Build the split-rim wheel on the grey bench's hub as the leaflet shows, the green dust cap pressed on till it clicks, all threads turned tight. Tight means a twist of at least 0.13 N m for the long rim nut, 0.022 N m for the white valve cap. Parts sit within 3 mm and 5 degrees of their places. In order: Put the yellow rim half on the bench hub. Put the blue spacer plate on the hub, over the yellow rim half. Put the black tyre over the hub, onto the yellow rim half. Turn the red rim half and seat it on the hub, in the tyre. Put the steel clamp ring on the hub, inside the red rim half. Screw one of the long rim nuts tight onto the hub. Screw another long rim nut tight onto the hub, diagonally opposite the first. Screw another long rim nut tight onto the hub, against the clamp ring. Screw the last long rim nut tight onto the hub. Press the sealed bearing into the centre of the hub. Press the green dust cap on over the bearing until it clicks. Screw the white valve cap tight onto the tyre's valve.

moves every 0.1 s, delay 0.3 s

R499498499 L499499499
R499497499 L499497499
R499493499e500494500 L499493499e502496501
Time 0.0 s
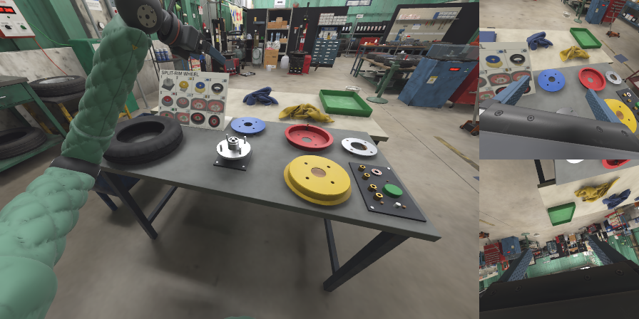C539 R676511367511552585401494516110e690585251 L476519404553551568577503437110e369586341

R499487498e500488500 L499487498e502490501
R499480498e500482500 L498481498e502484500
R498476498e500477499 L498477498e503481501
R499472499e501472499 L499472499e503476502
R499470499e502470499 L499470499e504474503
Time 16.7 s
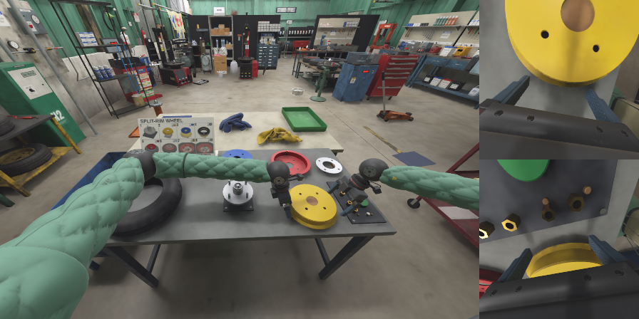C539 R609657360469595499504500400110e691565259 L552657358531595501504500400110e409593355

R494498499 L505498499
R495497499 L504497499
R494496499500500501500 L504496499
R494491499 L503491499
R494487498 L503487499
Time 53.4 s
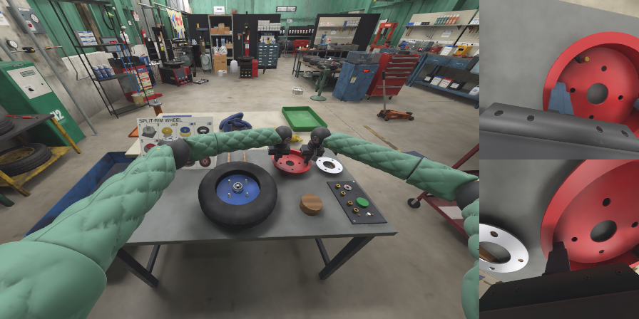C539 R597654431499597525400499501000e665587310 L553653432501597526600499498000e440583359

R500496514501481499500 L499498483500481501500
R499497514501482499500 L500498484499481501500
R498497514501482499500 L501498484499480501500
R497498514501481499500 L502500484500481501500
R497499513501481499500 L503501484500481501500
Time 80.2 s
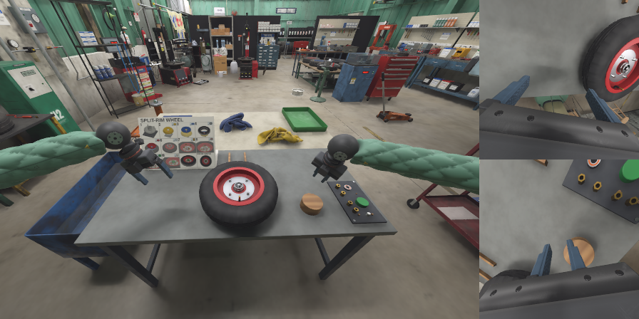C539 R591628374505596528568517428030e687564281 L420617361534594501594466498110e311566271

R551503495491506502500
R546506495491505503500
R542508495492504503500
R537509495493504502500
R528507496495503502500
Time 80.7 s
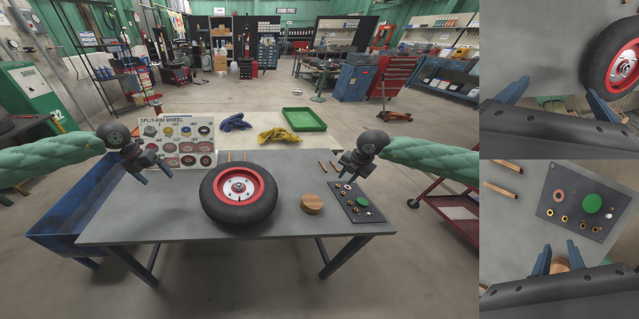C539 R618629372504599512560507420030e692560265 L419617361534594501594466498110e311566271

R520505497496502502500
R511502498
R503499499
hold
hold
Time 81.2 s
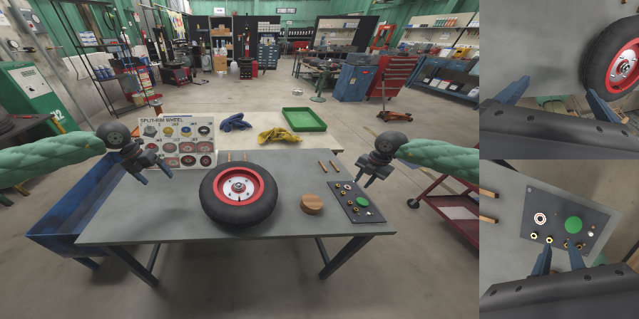C539 R636634370500600500555501416030e693559259 L419617361534594501594466498110e311566271

hold
hold
R498498499
R497498499
hold
hold
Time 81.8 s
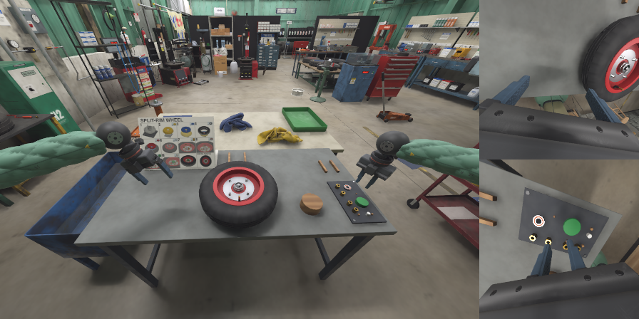C539 R637634370500600500555500416030e693559258 L419617361534594501594466498110e311566271

hold
R496503501500498500500
R493509502500496500500
R489516504500493500500
R487520505500491499500e496504520
R486522505500490499500e494506523
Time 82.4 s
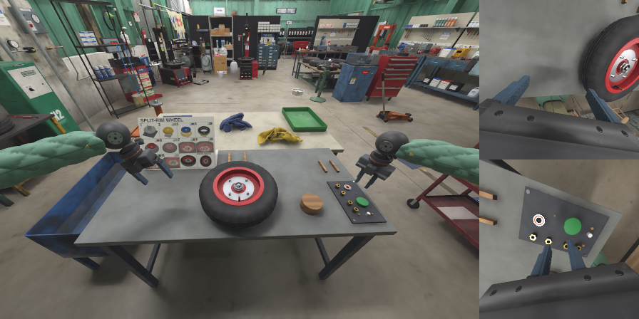C539 R636635371500600500555500417030e693560259 L419617361534594501594466498110e311566271

R486520506501491500500
R487522504500491500500
R488520504500492500500
R492519503500494500500
R496516501
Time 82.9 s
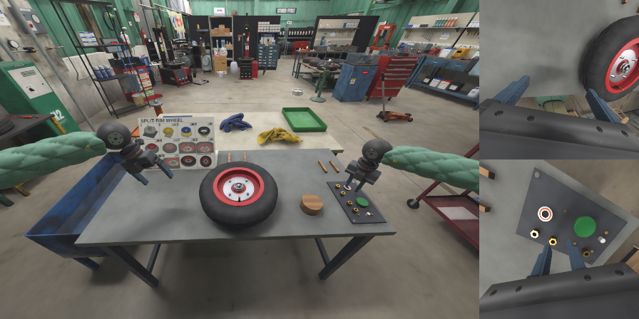C539 R630646373500600500567500426030e692562266 L419617361534594501594466498110e311567271

R499513500
R499510499500500500470
R499505499
hold
hold
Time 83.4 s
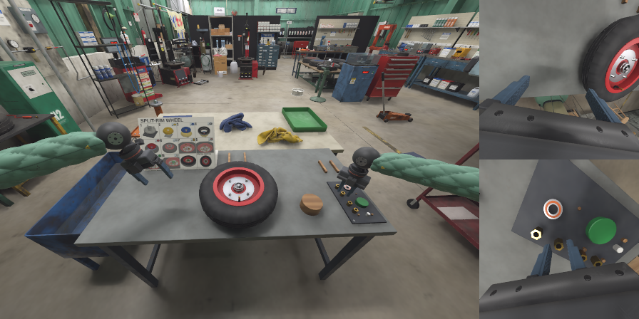C539 R627655375500600500573500432030e690566271 L419617361534594501594466498110e311566271

hold
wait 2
R499491499501500500500
R496482499501499499500
R490472499502496499500
R483466498503493498500
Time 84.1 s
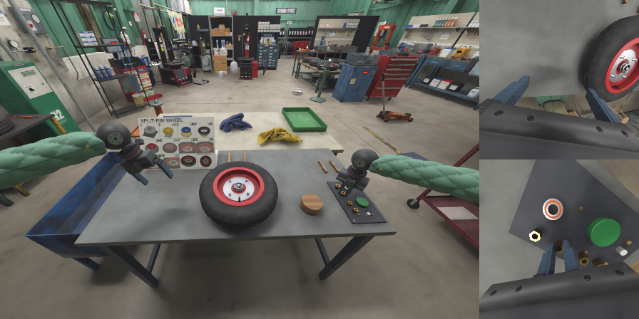C539 R626657375500600500573500432016e690566271 L419617361534594501594466498110e311566271

R472464498506488497500
R462465497508484496500
R453469497509481495500
R450473497509479495500e493499523
R447475497509478495500
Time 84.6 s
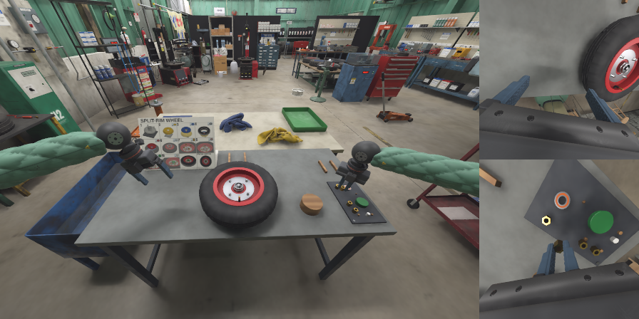C539 R620644375502600505579501439016e690564270 L419617361534594501594466498110e311566271

R447477496508478496500
R445481495507478496500
R444482496506477496500
R445484496505477496500
R443485495504477496500
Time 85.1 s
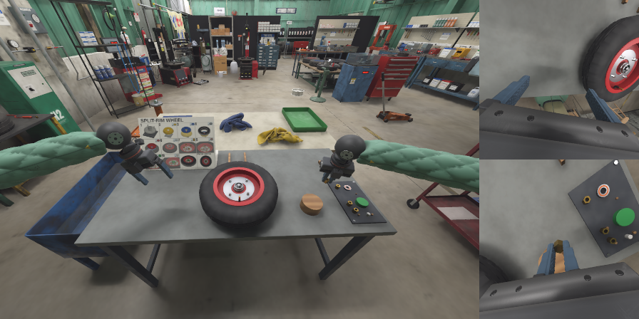C539 R595631373506597522596501472016e687564280 L420617361534594501594466498110e311567271

R442488494503477496500e476504546
R443490494502477497500e473503546
R442492493501476497500e470504547
R443494493500477497500e468503547
R443496493499477496500
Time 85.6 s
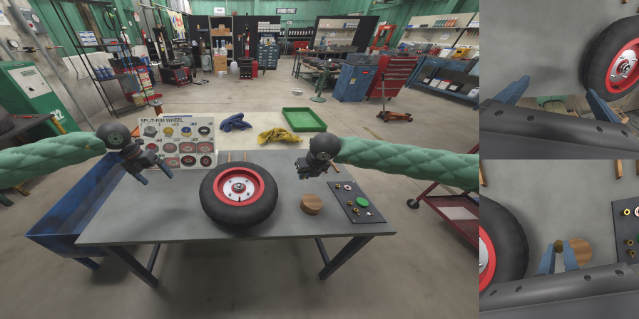C539 R566624371502595532599494512016e678567299 L420617361534594501594466498110e311566271

R443496493498477496500
R442498491496476496500
R443499491493476496500
R444501490491477495500
R446502491490477494500
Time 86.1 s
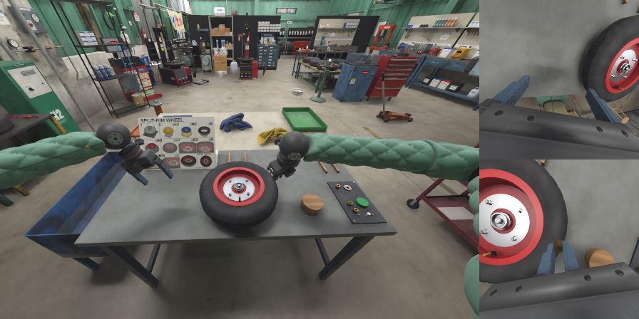C539 R536621368495595530585488551016e662567323 L420617361534594501594466498110e311566271

R448505491490478495500e445500540
R453508491491480495500
R459512491492482496500
R465513493493484496500
R474512495494488497500
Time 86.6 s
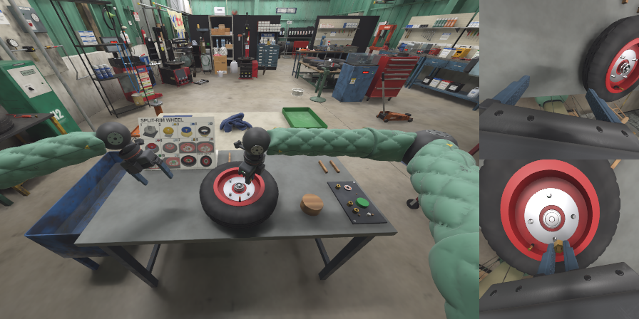C539 R508623364495599513556492583016e636568345 L420617360534594501594466499110e312566270

R482510496496492498500
R491505497498496500500
R497501498500498500500
hold
hold
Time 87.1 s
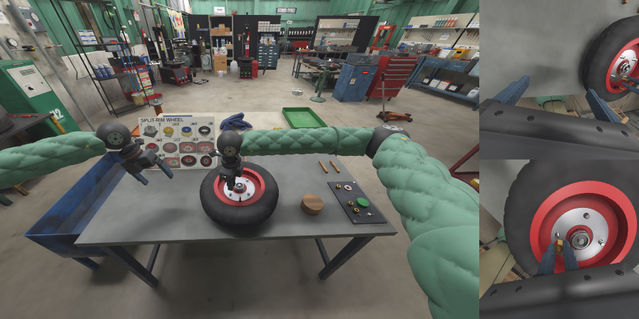C539 R491629361500600500533500594016e618570355 L420617360534594501594466498110e312566270

hold
hold
R502499499
R503499499
hold
hold
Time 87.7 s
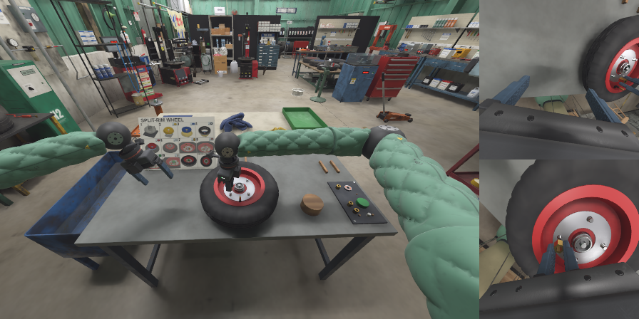C539 R490630361500600500532500595016e616571356 L420617360534594501594466498110e312566270

hold
R501503499
R501507499
R502510499
R502511499
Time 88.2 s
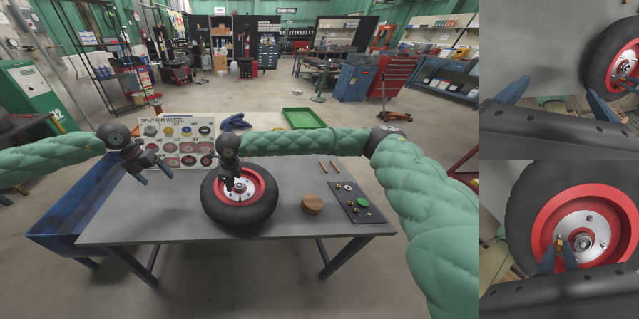C539 R491630361500600500532500595016e617571356 L420617360534594501594466498110e312566270

R502511499
R501509499
R501507499
R501506499
R501503499
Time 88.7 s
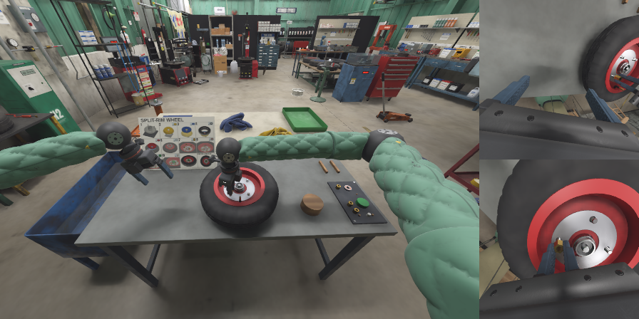C539 R491636361500600500532500595016e617574355 L420617360534594501594466498110e312566270

hold
hold
R502501500500523500500
R502501500500546500500
R502501500500559500500
R502501500500560500500
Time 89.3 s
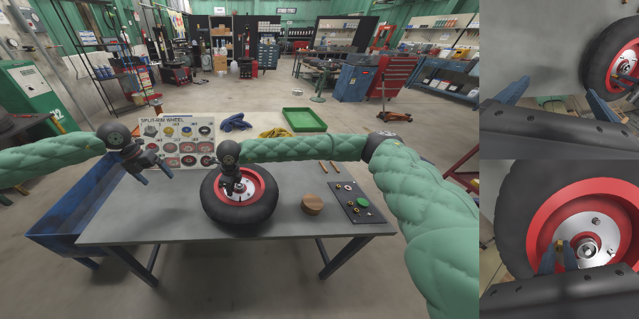C539 R491638361500600500532500595016e617575355 L420617360534594501594466498110e312566271

R502501500500559500500
R502501500500560500500
R502501500500561500500
R502500500500561500500
R502500500500561500500e499515497
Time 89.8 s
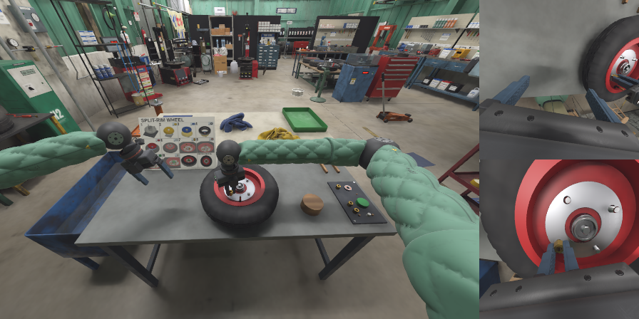C539 R491638361500600500595500533016e617581354 L420617360534594501594466498110e312566271

R503500500500559500500
R503500500500559500500
R503500500500559500500
R503500500500560500500
R503500500500560500500
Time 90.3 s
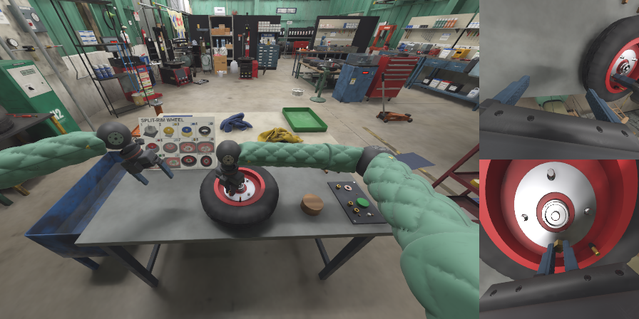C539 R491638361500600500575500434016e617589352 L420617360534594501594466498110e313566271

R503500499500561500500
R503500499500561500500
R503500499500560500500
R503500499500559500500
R503500499500560500500
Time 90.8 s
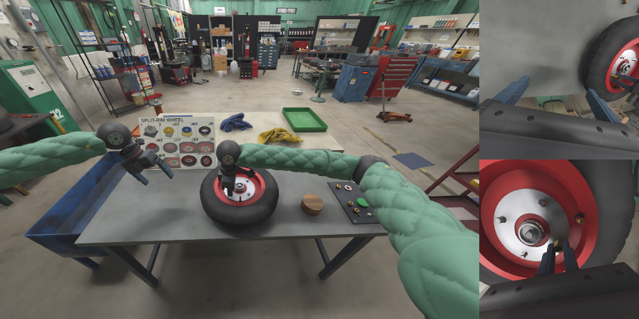C539 R491638361500600500481500402016e616597350 L421617360534594501594466498110e313566271

R503500499500560500500
R503500499500559500500
R503500498500559500500
R503500498500560500500
R502500498500561500500
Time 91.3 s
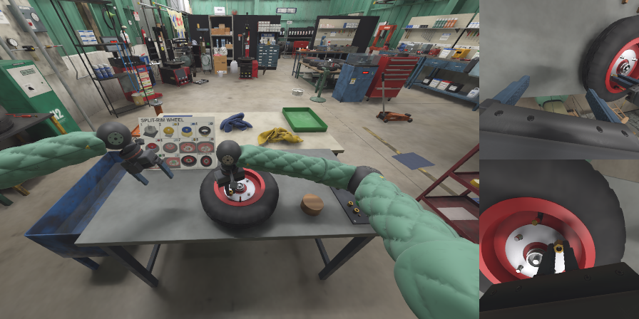C539 R491638361500600500405500467016e614607347 L421617360534594501594466498110e313566271

R502500498500561500500
R502500499499562500500
R502500499499561500511
R502500499500541500500
R502499499500518500500
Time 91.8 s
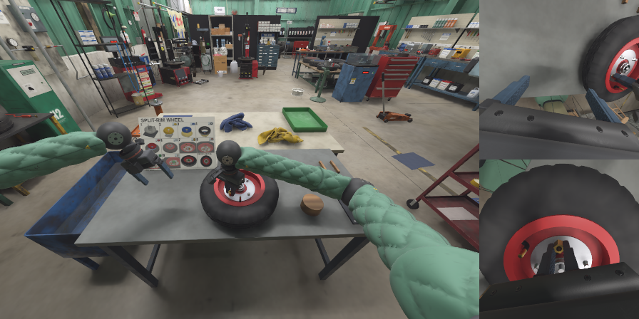C539 R491638361500600500424500565016e610619342 L420617360534594501594466498110e312566271

hold
R500498499500498500500
R500499499500478500500
R501499499500455500500
R502498499500442500500
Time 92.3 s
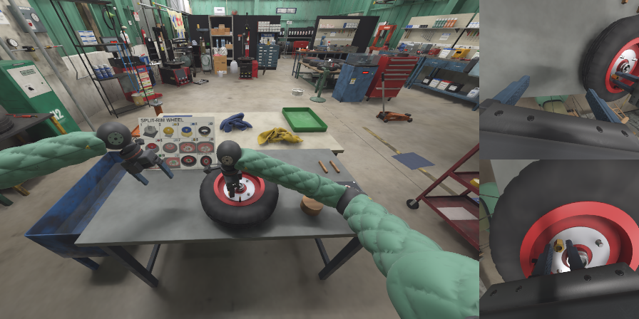C539 R491638361500600500473500596027e607626339 L420617360534594501594466498110e312566271

R501498499500438500500
R501498499500440501500
R501499499500440501500
R501499499500441500500
R501498499500440500500
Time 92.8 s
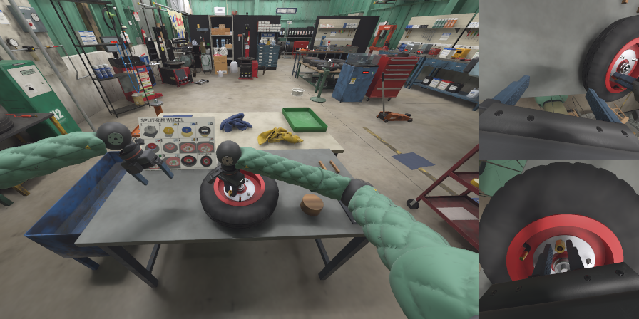C539 R491638361501600500416500554027e611617343 L420617360534594501594466498110e312566271

R501498499500442500500
R501498499500441500500
R501498499500440500500
R501499499500442500500
R501499499500441500500
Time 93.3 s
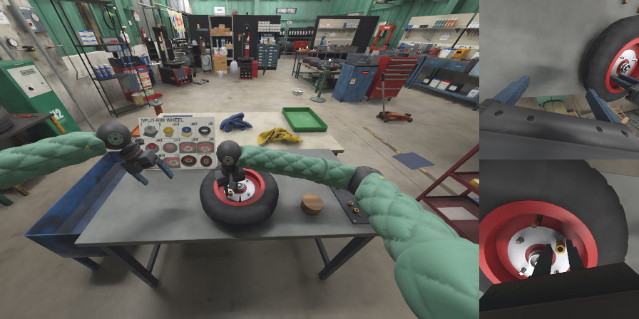C539 R491638361500600500411500454027e614605347 L420617360534594501594466498110e312566271

R501498500500442500500
R501498499499441500500
R501498499499442500500
R501499499500442500500
R501499500500441501500
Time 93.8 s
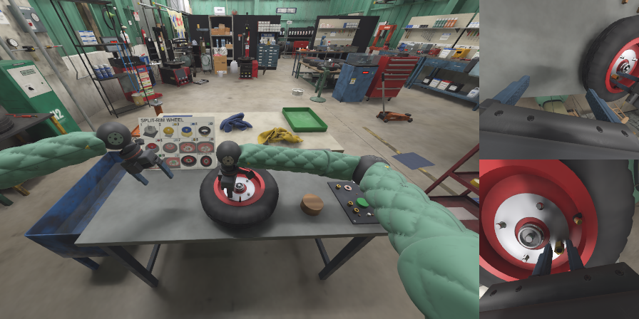C539 R491638361500600501496501400027e616595350 L420617360534594501594466498110e312566271

R501499499500441501500
R500498499500442500500
R500498498500442500500
R500498499500442500500
R501499499500442500500
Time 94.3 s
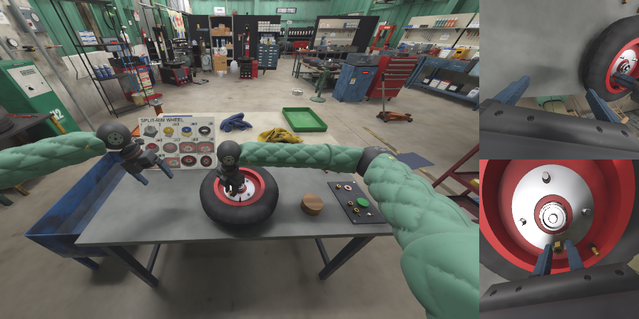C539 R491638361500600500584500446027e617587352 L420617360534594501594466498110e312566270

R501499499500441500500
R501499499500443500473
R501498499500463500500
R501498499500485500500
hold
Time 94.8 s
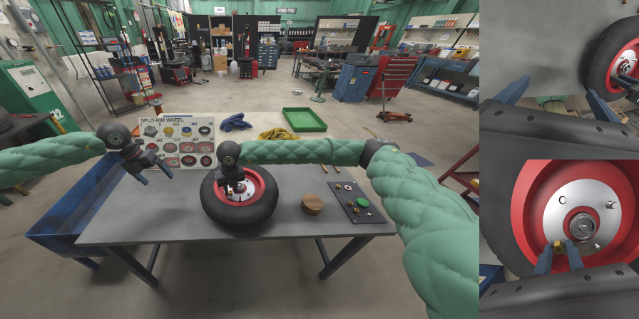C539 R491638361500600500590500545027e617580354 L420617360534594501594466498110e312566270

R502499500
hold
hold
hold
hold
R502499500500523500500
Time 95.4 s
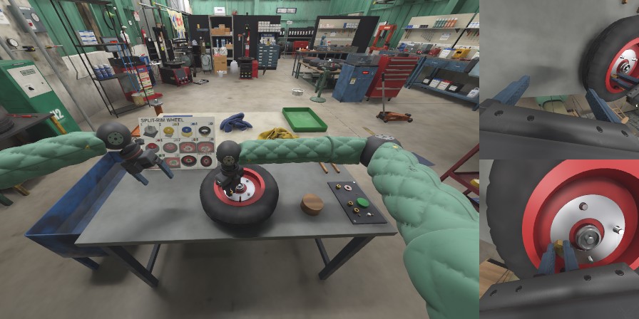C539 R491638361500600500570500571016e617578355 L420617360534594501594466498110e312566271

R502499500500546500500
R502499500500558500500
R502499500500561500500
R502499500500560500500e497513498
R502499500500560500500
R503499500500561500500
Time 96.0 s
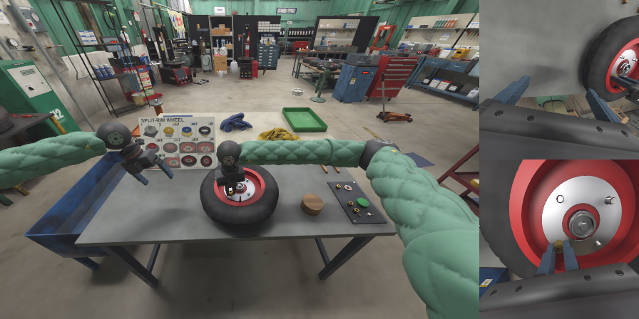C539 R491638361500600500598500519016e617582354 L420617360534594501594466498110e312566271

R503499500500561499500
R503498500500561499500
R503498500500560500500
R503498500500561500500
R503498500500561499500
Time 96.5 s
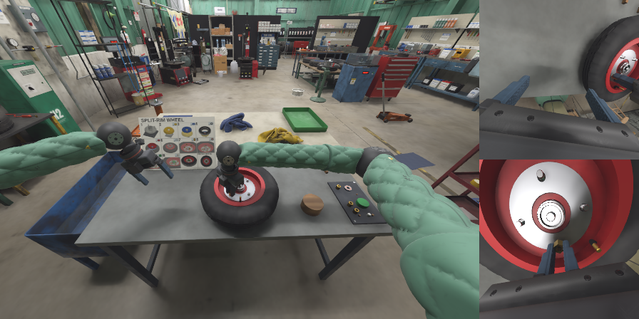C539 R491638361500600500566500425016e617589352 L421617360534594501594466498110e313566271

R504498500500561499500
R503498499500560499500
R503498499500559499500
R503498499500559499500
R503498499499561500500
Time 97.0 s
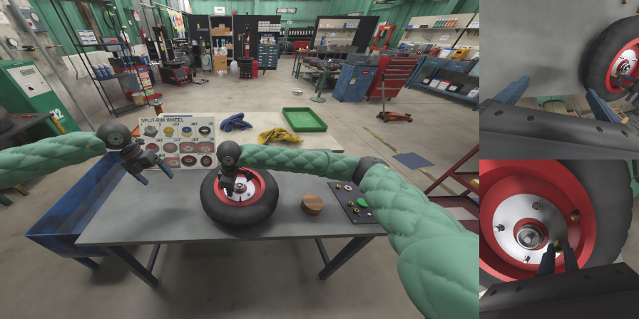C539 R491638361499600500468500405016e616597350 L421617360534594501594466498110e313566271

R503498499499561500500
R503498498499560499500
R503498498499561499500
R503498498499561500500
R502498498500561500500
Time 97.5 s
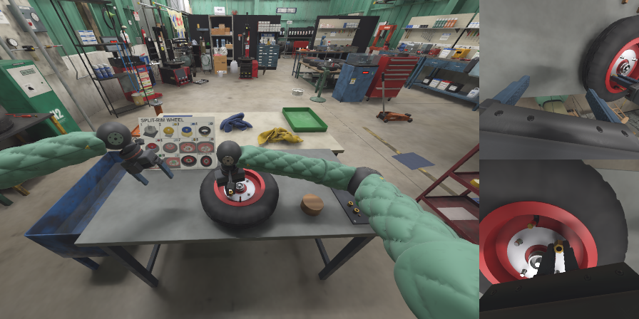C539 R491639361499600500402500479016e614607346 L420617360534594501594466498110e312566270

R502498498499562500500
R502498498499562500500
R502498499500559500511
R502498499500539500500
hold
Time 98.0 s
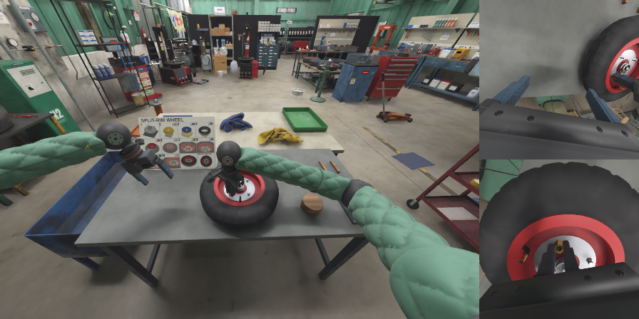C539 R491639361500600500434500575016e611619342 L420617360534594501594466498110e312566270

R501498499
R500499499500496500500
R500499499500476500500
R501499499500454500500
R502498499500440500500
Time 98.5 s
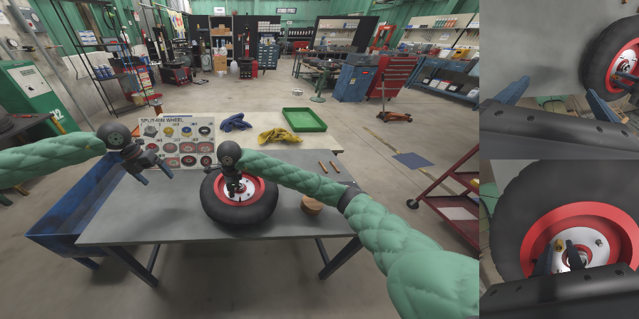C539 R491638361500600500473500596027e608626339 L420617360534594501594466498110e312566271

R501498499500439500500
R501498499500440500500
R501498499500440500500
R501499499499440500500
R501498499499441500500
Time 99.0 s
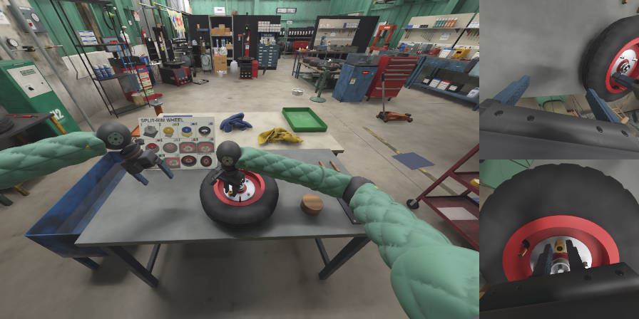C539 R491639361500600500410500543027e611616343 L420617360534594501594466498110e312566271

R501498499500441501500
R501498499500441501500
R501499499500441500500
R501498499500442500500
R501499499500441500500
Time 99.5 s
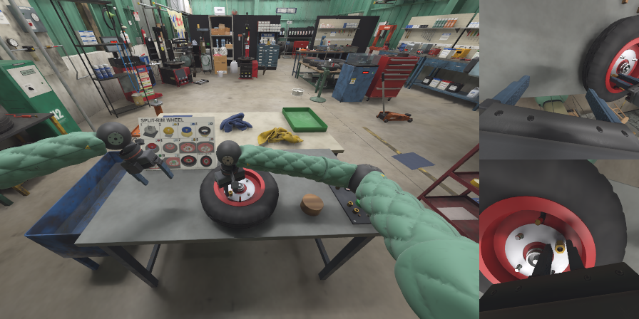C539 R491638361500600500418500443027e614604348 L420617360534594501594466498110e312566271

R501498500500441501500
R501499499500441501500
R501498499500440500500
R500498499500442500500
R500498499500442500500
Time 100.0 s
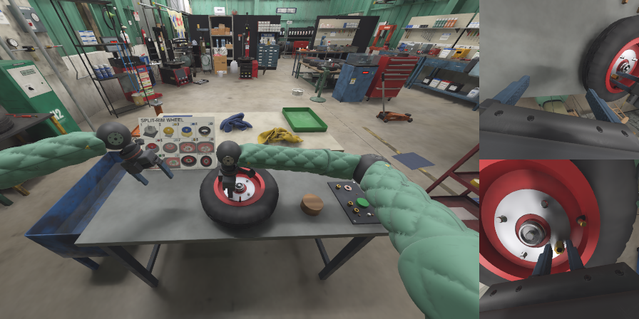C539 R491638361500600500507500400027e616595350 L420617360534594501594466498110e312566270

R501499499500441500500
R501499499500442500500
R501498499500442500500
R501498499500442500500
R501498499500441500500
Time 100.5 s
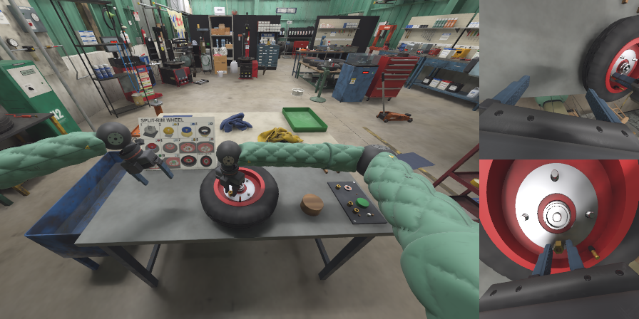C539 R491638361500600500590500456027e617587353 L420617360534594501594466498110e312566270

R501499499500441500500
R501499499500445500473
R501499499500464500500
hold
R502498500500498500500
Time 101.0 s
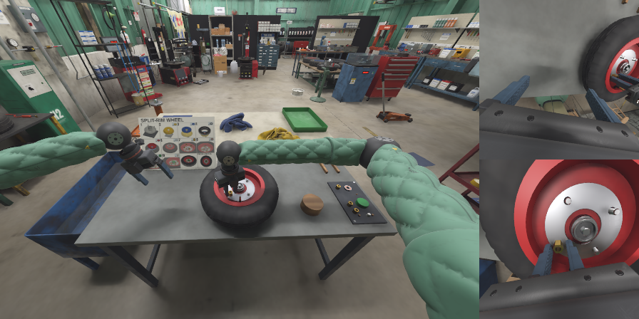C539 R491638361500600500584500554027e617580354 L420617360534594501594466498110e312566270

hold
hold
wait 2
R502498500500524500500
R502498500500547500500
R502498500500559500500
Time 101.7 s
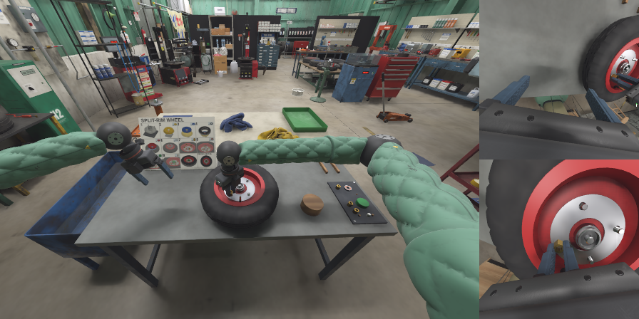C539 R491639361500600500571500571016e617578355 L420617360534594501594466498110e312566271

R502498500500560500500
R502498500500561500500e498514498
R502498500500560500500
R503498500500561500500
R503498500500561500500
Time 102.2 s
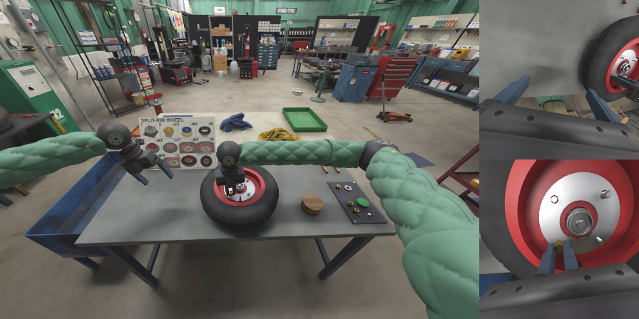C539 R491639361500600500600500507016e617583354 L420617360534594501594466498110e312566271

R503498500500561500500
R503498500500561500500
R503498500500560500500
R503498500500559500500
R503498499500559500500
